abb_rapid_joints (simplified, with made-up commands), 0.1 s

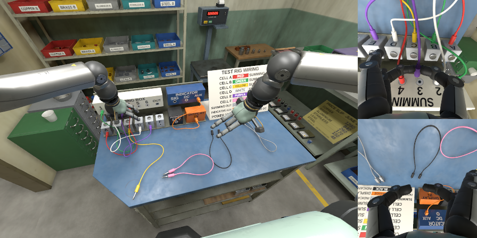R joints 125 65 -125 121 -71 2 42, 490 -336 1038, 20 4 -98, -19 98 0, 20, tips 0 -20 129, 23 101 131, 0 18 131, -23 102 129. L joints 100 25 -111 77 -65 -3 53, 697 177 987, 31 2 -95, -1 100 2, 7, tips 0 14 129, 23 -77 146, 0 -11 131, -23 -77 145. Torso joints 787. Base. Camera 134 -16 1514, 68 -13 -73, -19 -98 0
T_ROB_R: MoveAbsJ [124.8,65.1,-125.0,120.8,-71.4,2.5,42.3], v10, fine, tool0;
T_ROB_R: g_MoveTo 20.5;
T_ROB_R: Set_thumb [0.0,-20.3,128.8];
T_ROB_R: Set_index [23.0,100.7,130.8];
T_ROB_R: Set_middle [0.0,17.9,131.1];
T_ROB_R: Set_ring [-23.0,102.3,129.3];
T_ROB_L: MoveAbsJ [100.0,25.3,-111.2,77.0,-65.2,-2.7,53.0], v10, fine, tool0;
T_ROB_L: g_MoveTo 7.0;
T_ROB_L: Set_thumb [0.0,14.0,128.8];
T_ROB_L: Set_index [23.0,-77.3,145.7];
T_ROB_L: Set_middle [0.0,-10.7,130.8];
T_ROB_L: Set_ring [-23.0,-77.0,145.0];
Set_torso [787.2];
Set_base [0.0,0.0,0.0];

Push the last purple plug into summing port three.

T_ROB_R: g_MoveTo 21.0;
T_ROB_R: Set_thumb [0.0,-20.9,129.4];
T_ROB_R: Set_index [23.0,103.9,127.7];
T_ROB_R: Set_middle [0.0,17.5,131.0];
T_ROB_R: Set_ring [-23.0,102.9,128.6];
T_ROB_L: MoveAbsJ [99.6,23.1,-111.7,71.2,-66.5,0.6,50.6], v300, fine, tool0;
T_ROB_L: g_MoveTo 0.0;
T_ROB_L: Set_thumb [0.0,6.8,124.5];
T_ROB_L: Set_index [23.0,-76.7,146.2];
T_ROB_L: Set_middle [0.0,3.2,122.7];
T_ROB_L: Set_ring [-23.0,-77.4,144.9];
